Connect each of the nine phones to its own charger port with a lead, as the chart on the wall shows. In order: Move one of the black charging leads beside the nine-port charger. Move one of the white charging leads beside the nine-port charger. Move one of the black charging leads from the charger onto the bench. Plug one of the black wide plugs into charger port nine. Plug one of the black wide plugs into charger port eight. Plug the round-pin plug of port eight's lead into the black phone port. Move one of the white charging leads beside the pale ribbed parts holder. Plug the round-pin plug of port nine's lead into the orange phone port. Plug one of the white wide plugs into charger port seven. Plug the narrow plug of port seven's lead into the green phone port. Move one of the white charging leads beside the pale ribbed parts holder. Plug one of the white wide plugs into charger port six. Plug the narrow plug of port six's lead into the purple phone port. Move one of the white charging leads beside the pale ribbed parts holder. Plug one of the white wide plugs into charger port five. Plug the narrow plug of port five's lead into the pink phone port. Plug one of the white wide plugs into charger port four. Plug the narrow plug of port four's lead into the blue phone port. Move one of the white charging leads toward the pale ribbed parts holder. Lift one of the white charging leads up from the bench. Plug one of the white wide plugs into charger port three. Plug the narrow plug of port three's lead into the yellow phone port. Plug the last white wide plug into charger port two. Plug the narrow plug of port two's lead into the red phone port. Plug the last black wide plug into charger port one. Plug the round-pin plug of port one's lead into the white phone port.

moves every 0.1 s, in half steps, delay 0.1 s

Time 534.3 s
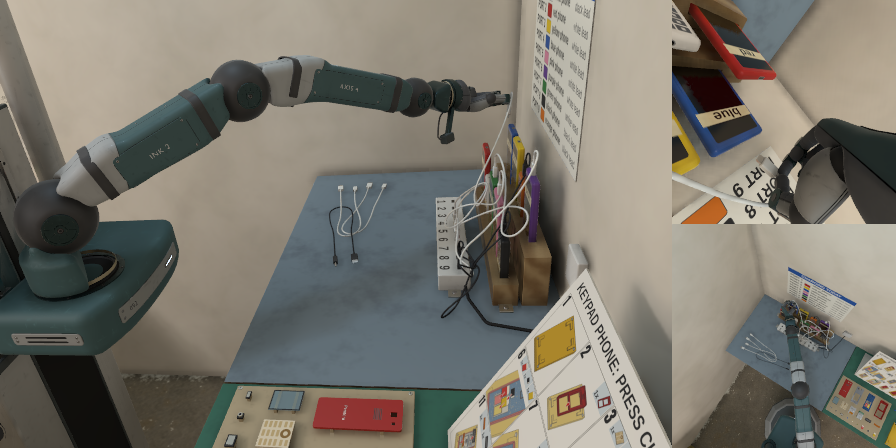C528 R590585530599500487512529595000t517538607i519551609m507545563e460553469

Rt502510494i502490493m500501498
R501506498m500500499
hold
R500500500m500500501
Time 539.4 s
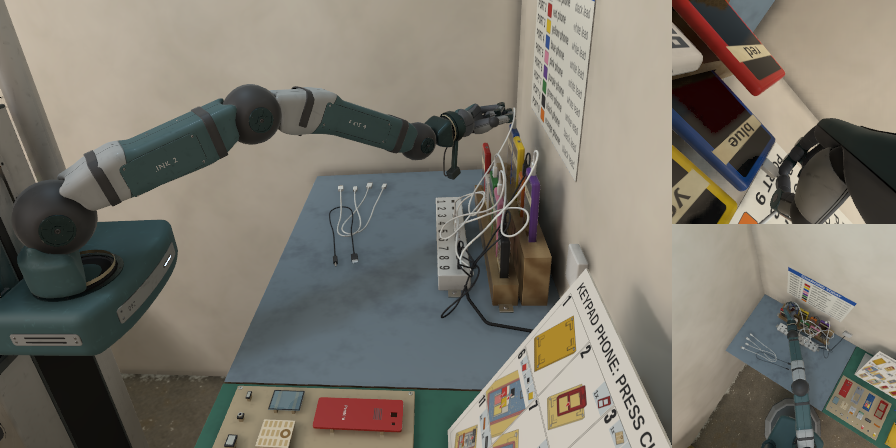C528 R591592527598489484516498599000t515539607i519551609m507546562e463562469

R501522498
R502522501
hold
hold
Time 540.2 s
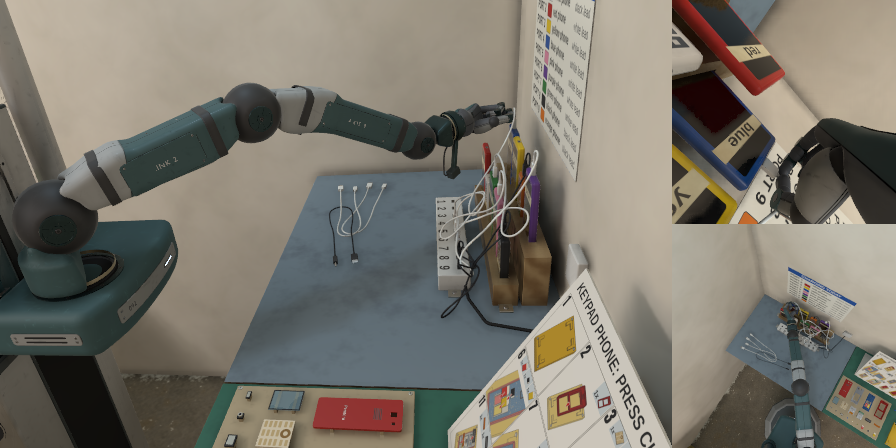C528 R591592527598489484516499599000t516539607i519551609m507545563e463561469

Rt502491500i499513499m499499509
Rt501490502i498512501
Rt501493501i499504500
R496498500t501497500m500500502
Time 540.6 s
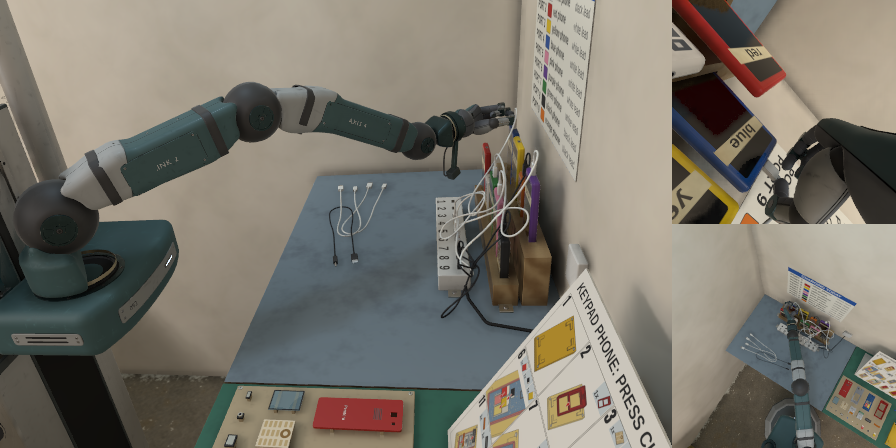C528 R591593527598490484516499599007t517531606i518564608m506543572e463561469

R481494503t500501500i500498500m500500501
R465488507500498500500
R445484508500496500500
R433484509500494500500
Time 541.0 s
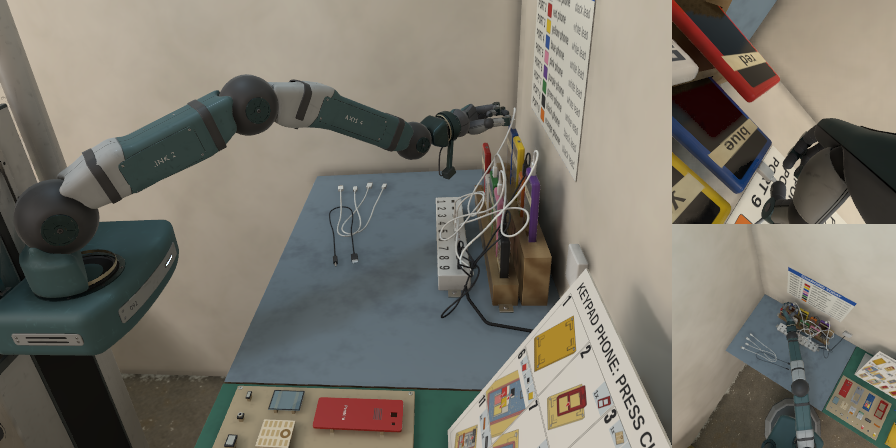C528 R588592528598489485515499599009t518529607i518564608m506543574e461556470

R422488511503494503500
R413496516504492510500
R412516520513490527500
R410536524520490541500
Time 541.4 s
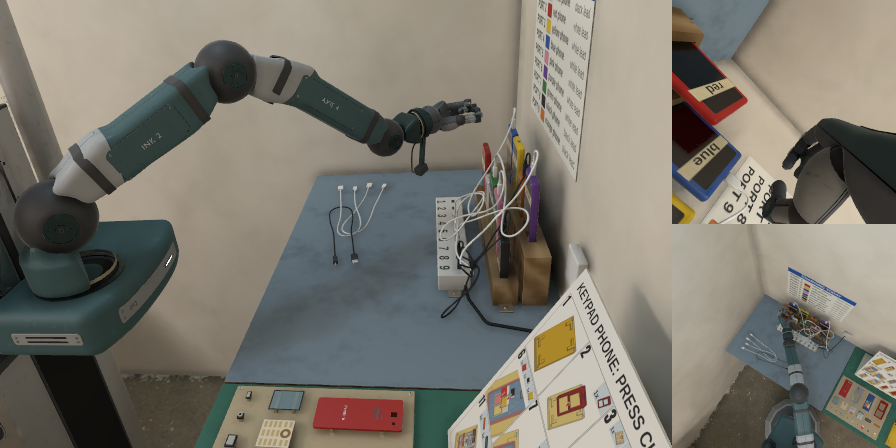C528 R572590531599493490510498599009t518530607i518564608m506543574e454541470

R413554527525492554500
R412564531528496563500
R412568531526500567500
R411568533525504566500
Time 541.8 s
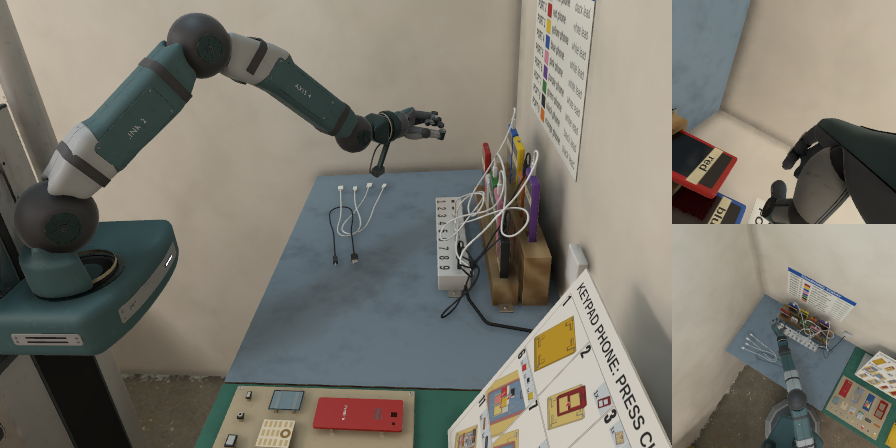C528 R554601537596528497508484598008t518530607i518564608m506543574e446531470

R411570533525508566500
R410570534522512567500
R408570534520514567500
R408570536516518565500
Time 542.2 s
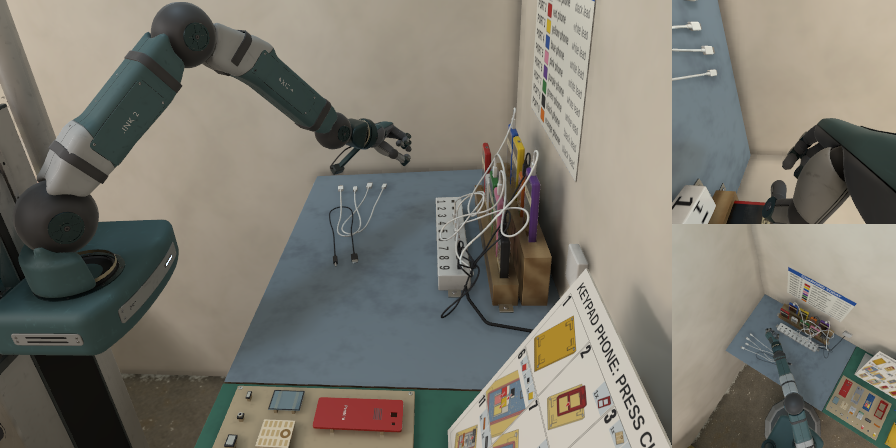C528 R535617543573569501523474594008t518530607i518564608m506543574e441528472

R408572536514522566500
R406572535510526565500
R408570534508528560500
R414564531504528554500
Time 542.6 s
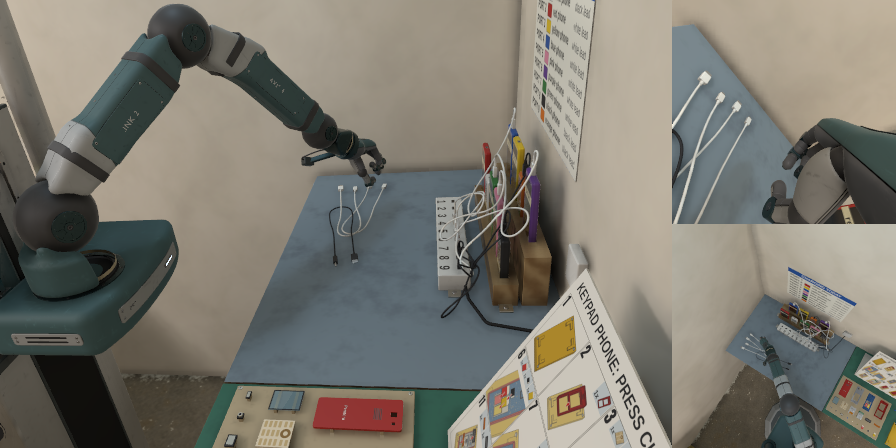C528 R514633550535594502547481586008t518530607i518564608m506543574e438529477

R427556526501524546500
R443542522499520534500
R469524513499512519500
R487506505
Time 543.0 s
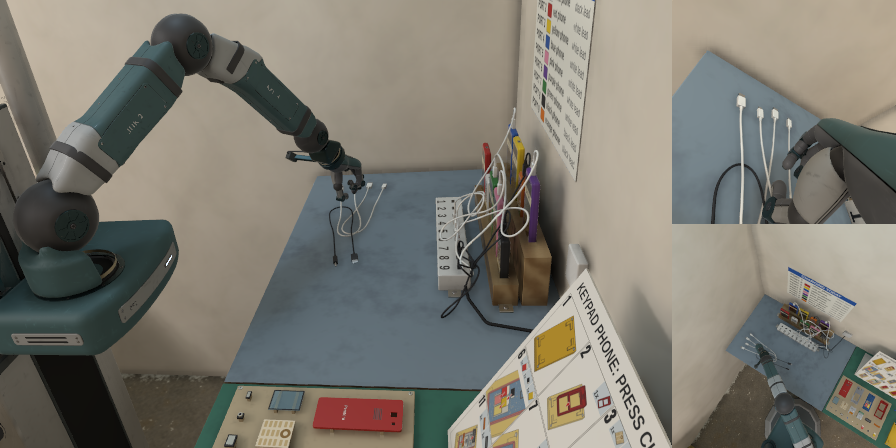C528 R498645555503600500565498576008t518530607i518564608m506543574e437533483

hold
hold
R500516511t500501500
R502532522500498500500t500503498i501496498m500500499
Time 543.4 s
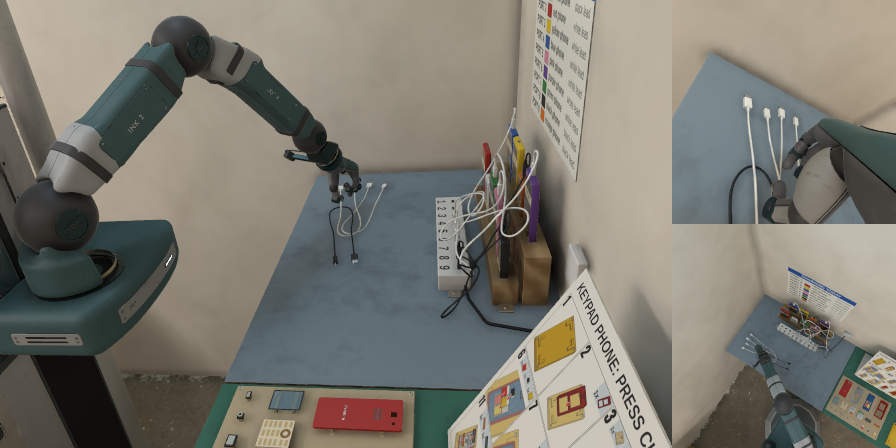C528 R496645556500600500567500575008t518530607i518564608m506543574e436534483

R501536520t500502500i500498500m500501500
R502528512501498498500t501504498i501495498m500500499
R498522504t500499501i500501501m500500501
R499522502t500499501i500501501m500500501
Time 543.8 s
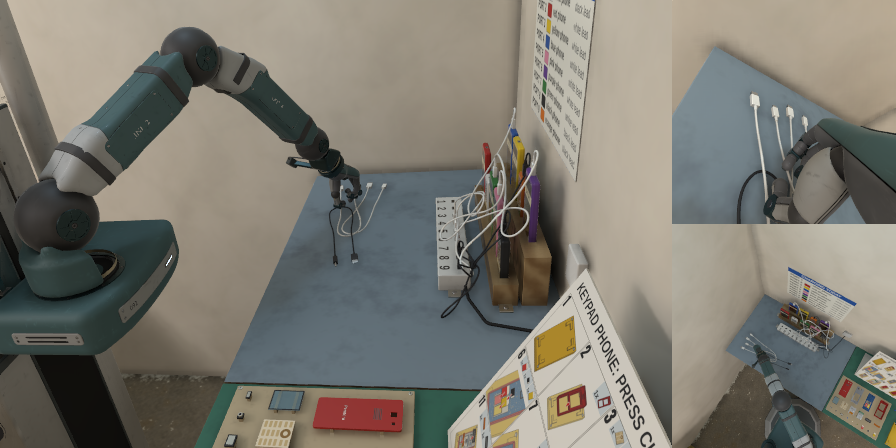C528 R497652559500600500566500575005t518533606i518561607m506543573e438539486

R500522500
R501520498
R499518497
hold
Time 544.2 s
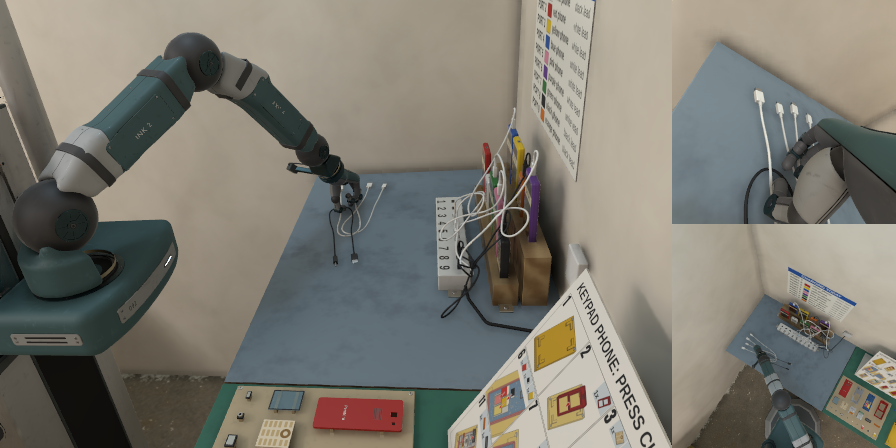C528 R497654560501600500566499575006t518532606i518562608m506543574e439541487

hold
R501518498i500495501
hold
hold
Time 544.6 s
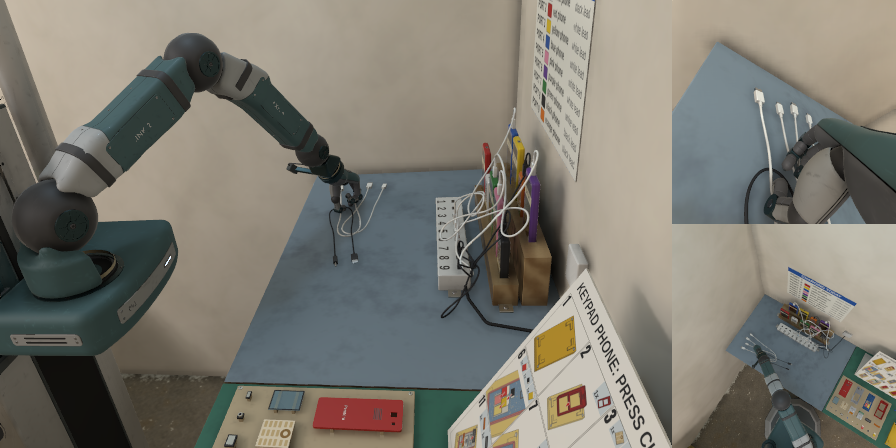C528 R497654560501600501566499575005t518532606i518561608m506543574e439541488

Ri501495500
Ri501495500
hold
Ri500496500
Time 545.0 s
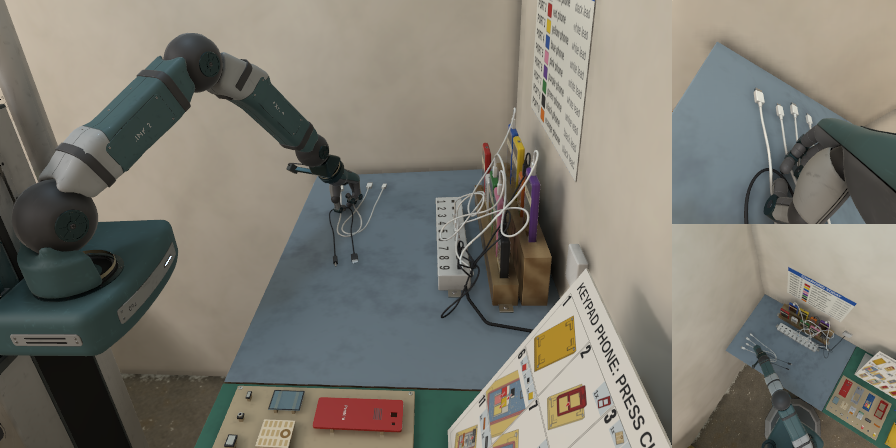C528 R497654560501600501566499575003t518532606i519556607m506543574e439541488

Ri500496500
Ri500496500
Ri500496500
hold
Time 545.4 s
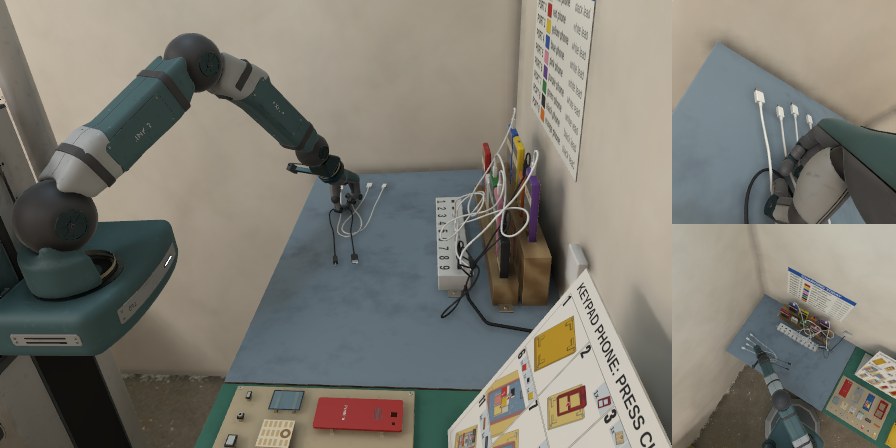C528 R497654560501600501566499575001t517532606i519552607m506543574e439541488

Ri500496500
hold
Rt500501500i500499500
Rt500504499i500498499m500500499
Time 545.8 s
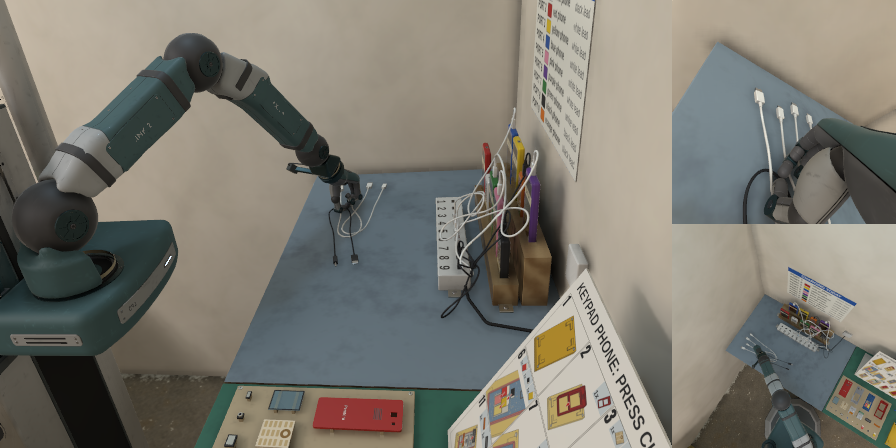C528 R497654560500600501566499575000t517532606i519550607m506543574e439541488

Rt501506498i501496497m500500497
Rt501506499
Ri501496498m500500497
Rt501504499i501495498m500500497
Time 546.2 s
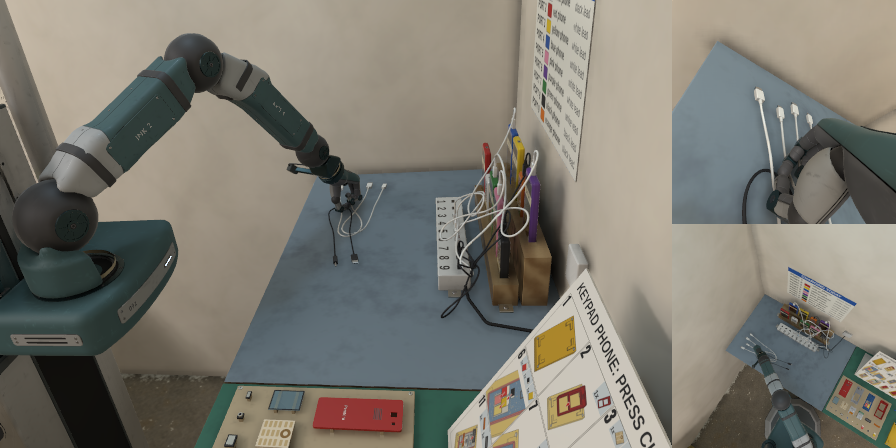C528 R497655560501600501566499575000t518536604i520549606m506543571e439542488

Rm500500497
Rt500505499m500500497
Rm500500497
R499512497m500500497
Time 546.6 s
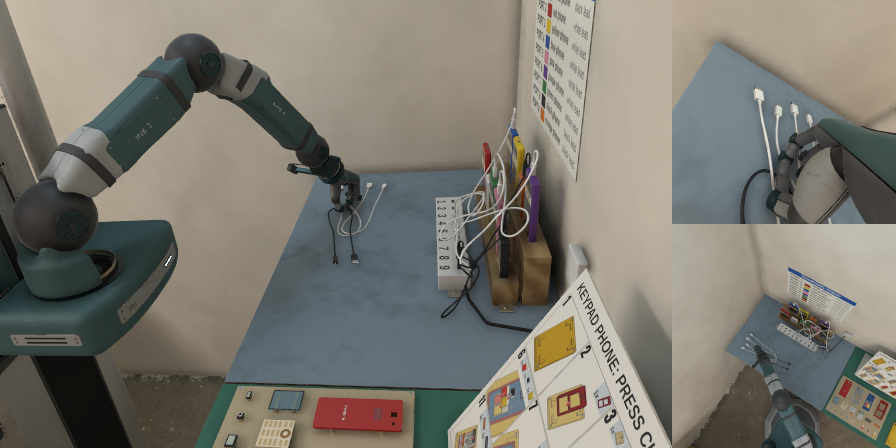C528 R497655560501600501566499575000t518536605i522548606m506543568e439542488

R499504497m500500497
R499498497m500500497
R499490497i499495497m500501498
R502482496t500505498
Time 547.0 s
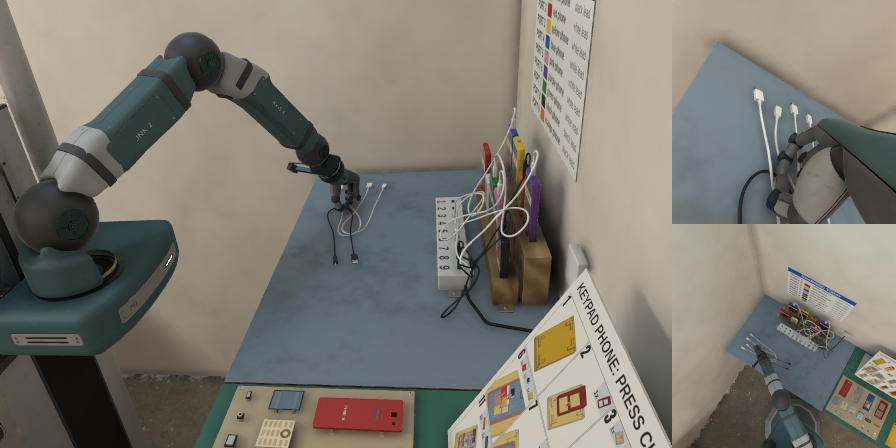C528 R497654560500600500566500575000t518536605i522549607m506544564e439541487

R502474494m500501499
R505462489500502500500i500494496
R508448480500504500500
R511436474500504500500
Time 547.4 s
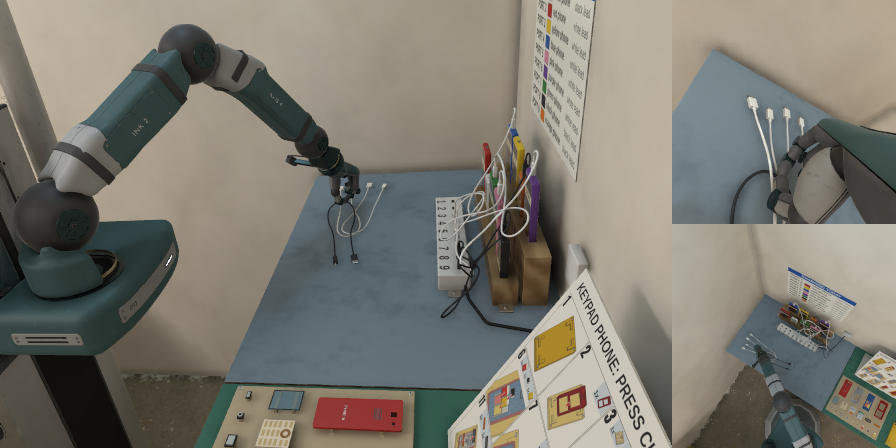C528 R497648558500600500566500575000t518536606i520549607m506545563e438537485

R511430472500506500500t501506498
R511430472
R511430472499504502500
R512430470499504502500
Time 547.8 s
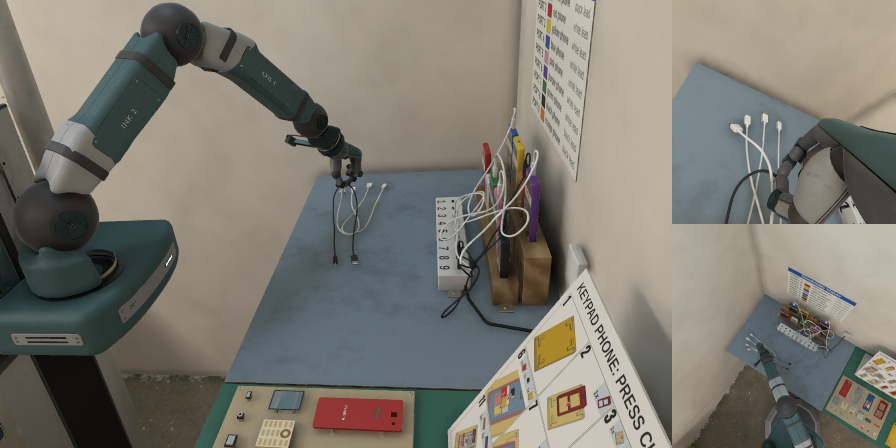C528 R499634552501600500569499573000t518537606i520549607m506545563e435528479

R513428473500506500500
R512426475500504500500
R511422474500504500500
R511416472499504502500
